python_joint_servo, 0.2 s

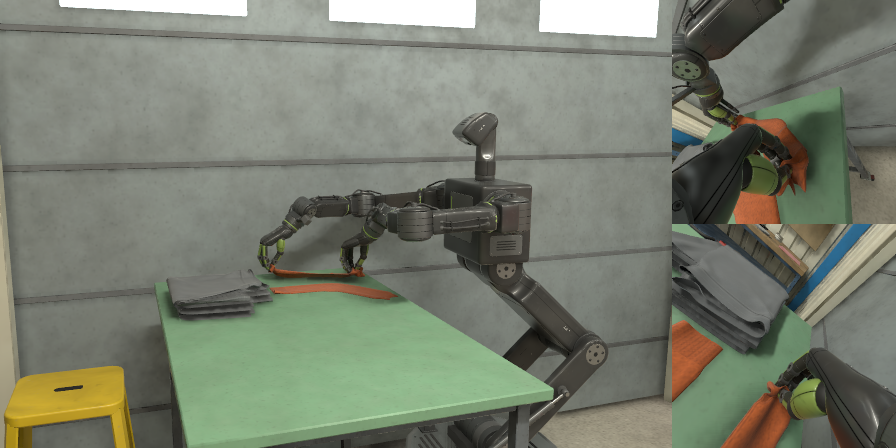R joints 81 36 -79 73 58 -59 37, 675 -211 865, 8 1 -100, 99 7 8, 0, tips 13 48 121, 22 56 126, 3 56 126, -12 49 122, -28 51 109. L joints 89 13 -94 109 55 -60 56, 413 -121 861, 5 -5 -100, -65 76 -7, 0, tips 16 -47 121, 23 -60 126, 4 -56 125, -12 -52 122, -28 -55 109. Torso joints 317. Base. Camera 941 1825 1329, -23 -96 -16, -97 23 0
right.servo_j([1.416, 0.626, -1.371, 1.266, 1.005, -1.026, 0.654])
right.gripper.move(0.000)
right.move_thumb(0.013, 0.048, 0.121)
right.move_index(0.022, 0.056, 0.126)
right.move_middle(0.003, 0.056, 0.126)
right.move_ring(-0.012, 0.049, 0.122)
right.move_little(-0.028, 0.051, 0.109)
left.servo_j([1.559, 0.227, -1.640, 1.896, 0.954, -1.052, 0.985])
left.gripper.move(0.000)
left.move_thumb(0.016, -0.047, 0.121)
left.move_index(0.023, -0.060, 0.126)
left.move_middle(0.004, -0.056, 0.125)
left.move_ring(-0.012, -0.052, 0.122)
left.move_little(-0.028, -0.055, 0.109)
torso.move(0.317)
base.move(0.000, 0.000, 0.000)

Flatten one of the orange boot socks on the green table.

right.servo_j([1.422, 0.632, -1.369, 1.315, 0.961, -1.033, 0.705])
right.move_thumb(0.019, 0.073, 0.107)
right.move_index(0.020, 0.036, 0.117)
right.move_middle(0.005, 0.045, 0.120)
right.move_ring(-0.012, 0.050, 0.122)
left.servo_j([1.574, 0.255, -1.627, 1.924, 0.974, -1.060, 0.977])
left.move_thumb(0.020, -0.073, 0.107)
left.move_index(0.020, -0.040, 0.117)
left.move_middle(0.005, -0.048, 0.121)
